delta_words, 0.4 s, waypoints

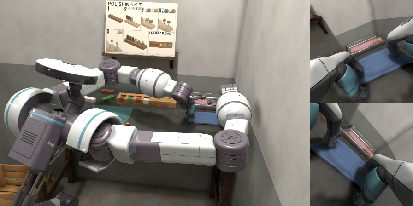R 406 752 1388, 21 98 0, 11 -3 99, 78, tips 21 9 153, 30 107 155, 6 107 154. L 225 753 1410, 21 98 3, -11 6 -99, 56, tips 21 -20 153, 30 -97 155, 6 -96 155. Base. Camera 1582, 1 43 91, 100 -3 0

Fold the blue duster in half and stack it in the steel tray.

R right 1 down 7t500500500i500500500m500500500 L down 6 tipaway 0 open 1t500500500i500500500m500500500
